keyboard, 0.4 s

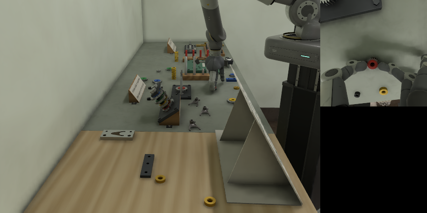R 270 540 1547, 0 100 0, 32 0 95, 27, tips 0 -29 159, 30 124 157, 0 21 160, -30 122 159. Base. Camera 552, -1 38 92, 100 3 0

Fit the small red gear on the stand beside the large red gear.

> r2 x16 thumb 0 5 -2 index 0 -8 6 middle 0 -4 -3 ring 0 -7 6
